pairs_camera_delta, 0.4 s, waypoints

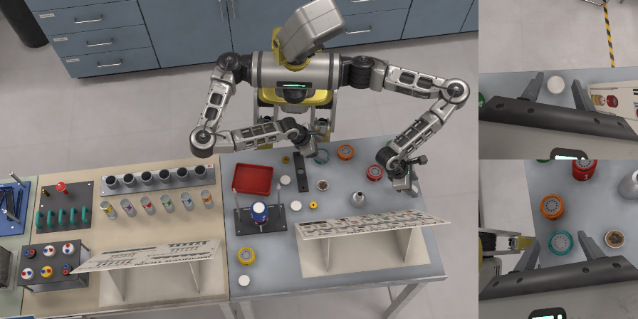R 297 -35 1780, 63 33 70, 9 87 -48, 74. L 604 93 1705, 62 46 63, -18 87 -46, 56. Base. Camera 1625, -8 -48 -88

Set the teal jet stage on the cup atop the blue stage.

R: position x=+5 y=+17 z=+28 rotation rx=+0.1 ry=+0.1 rz=+0.1 | L: position x=-1 y=+0 z=-1 rotation rx=-0.1 ry=+0.1 rz=+0.0 | base forward=+0 left=+0 turn_left=+0.0
